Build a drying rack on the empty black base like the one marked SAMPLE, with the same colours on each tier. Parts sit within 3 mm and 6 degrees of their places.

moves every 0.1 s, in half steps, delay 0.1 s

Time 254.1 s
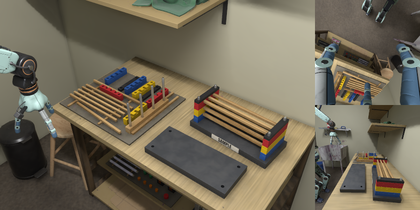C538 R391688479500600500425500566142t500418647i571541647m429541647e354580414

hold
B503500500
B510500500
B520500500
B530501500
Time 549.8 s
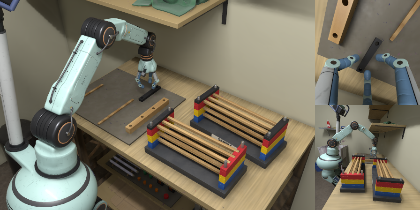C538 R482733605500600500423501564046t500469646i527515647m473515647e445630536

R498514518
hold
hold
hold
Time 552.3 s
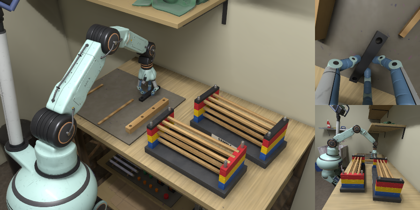C538 R482746606500600500423500563028t500475647i517511646m482511646e447637541

R500470500i494494497m505494498
R500460500i496494497m502494498
R500458500
R500462500i498494497
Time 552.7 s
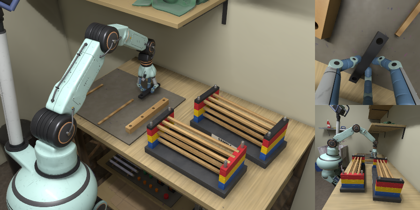C538 R482739606500600501423500563025t500475647i514511646m485511645e445633539

R500472500
R500484502
Ri499493499m501494499
R500500500
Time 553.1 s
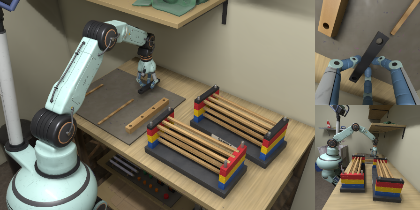C538 R482734606500600500423500563025t500475647i515510645m485510645e445632538

hold
R501498496t500508497i495496497m505496497
R503488479500502500500
R507476459
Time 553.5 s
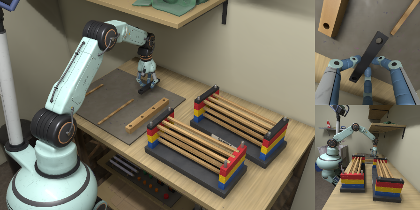C538 R482733605500600501423500564024t500475647i514511645m486511645e445630536

R511468430500504500500
R515466411500504500500
R516464403500504498500
R515464399498504498500
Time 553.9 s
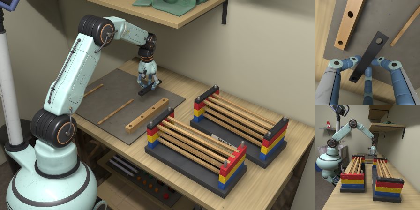C538 R485727590501600501424500565022t500475647i512511644m488511644e443618524

R517464399498504500500
R520462403498504500500
R522460400498504500500
R520460403498504498500
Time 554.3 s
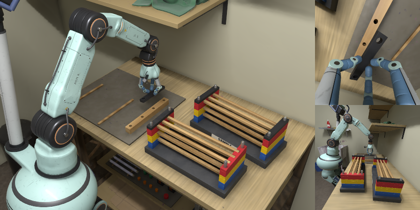C538 R489718565501600501427500568020t500476646i511510644m488510644e439608510

R522456406
R527454408
R531452409
R535450413
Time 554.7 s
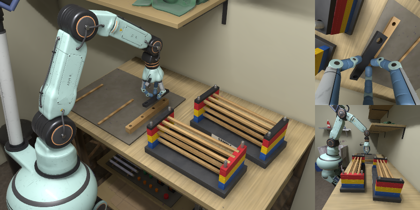C538 R494709547502600501427501569020t500476646i511510644m488510644e434601499

R540450418498498498500
R548452417498496498500
R554458419498494498500
R562466420
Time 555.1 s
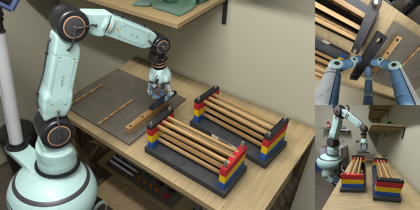C538 R505698527503600500426502567020t500476646i511510644m488510644e432598492

R567474421498496498500
R568482419
R570488419498498498500
R571490421498498498500
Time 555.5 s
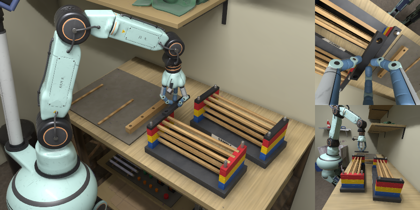C538 R517694511503600500424503565020t500476646i511510644m488510644e438600490

R571494421
R571496421498498498500
R570498419
R569498421500498498500
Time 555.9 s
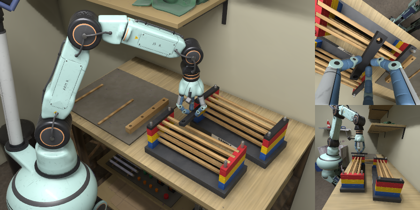C538 R532692493504600499423503564020t500476646i511510644m488510644e449604486

R569496423500498498500
R563496427
R549496443
R533496462
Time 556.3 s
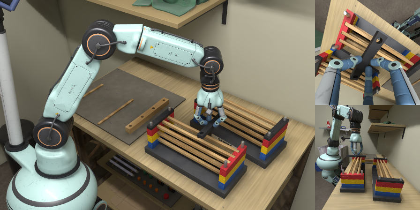C538 R546691477504600499423503563020t500476646i511510644m488510644e460610481

R518498480
hold
hold
hold
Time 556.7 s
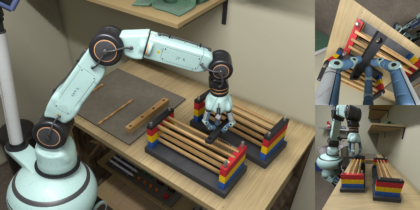C538 R550691473504600499423504563020t500476646i511510644m488510644e462612480

R515510488
R531524472
R547536458
R555542453502502498500
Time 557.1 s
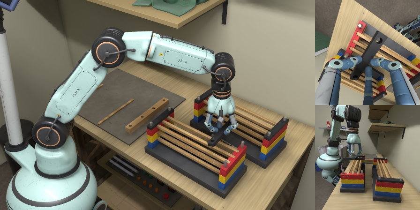C538 R556695468504600499423504563020t500476646i511510644m488510644e468616477

R545538460
R529530474
R513522490
R504520498
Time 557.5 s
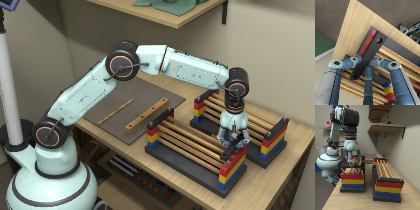C538 R563703462505600500423504564020t500476646i511510644m488510644e475623473

R500520500
R500522500
R500514500
hold
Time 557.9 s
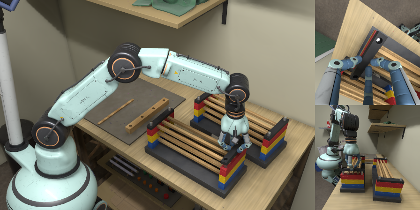C538 R563707462505600500423504564020t500476646i511510644m488510644e475624473

hold
R498512500
R496522502
R498524502
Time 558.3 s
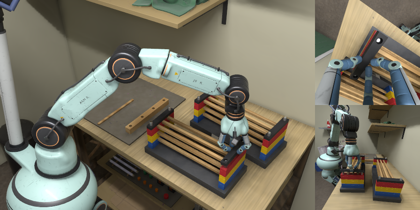C538 R562708462506600500423504564020t500476646i511510643m489510644e475624474

R498524500
R500516500
hold
hold
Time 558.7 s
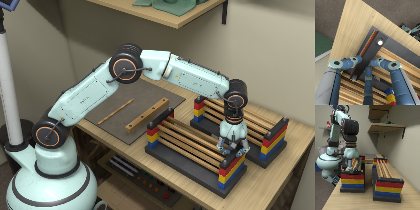C538 R562711462505600500423504564020t500476646i511510643m489510643e476625474

hold
hold
R502500498
R504498498
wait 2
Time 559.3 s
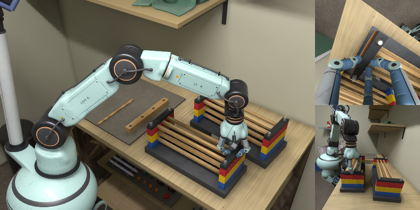C538 R563711462505600500423504564020t500476646i511510643m489510644e476625473

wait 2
Ri499496500
Rt500504499i502498501m498498501
Rt500499499i509501502m491501502
Rt500496500i514504503m487504503
Rt500495500i515505503m487505502
Ri511504502
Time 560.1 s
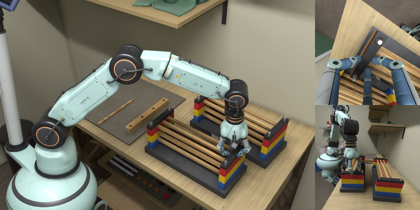C538 R563711462505600500423504564036t500472646i522513646m478513646e476625473

R500500500500500502500i504502500
Rm499500500
R500498500i499500500
R500486500
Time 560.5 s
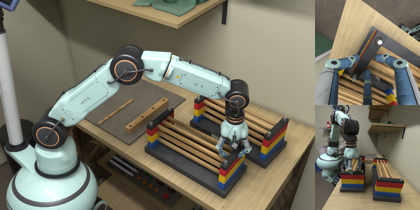C538 R563711462504600500423504564043t500470647i526515646m475515646e477625473

R500472500
R500460500
R500454500
R500460500
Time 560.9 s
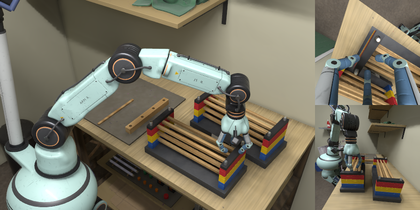C538 R563702462505600500423504564043t500470647i525515647m475515646e475624473

R500470500
R500484498
hold
hold
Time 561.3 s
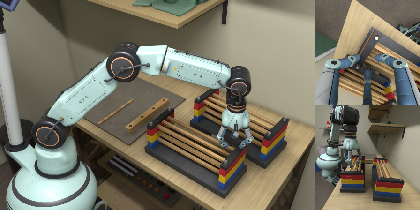C538 R563699462504600500423504564043t500470647i525515647m475515646e474623473

hold
R480494503t500489500i510505500m490506500
R458486503t500486500i512507500m488507500
R432482503
R414484503t500495500
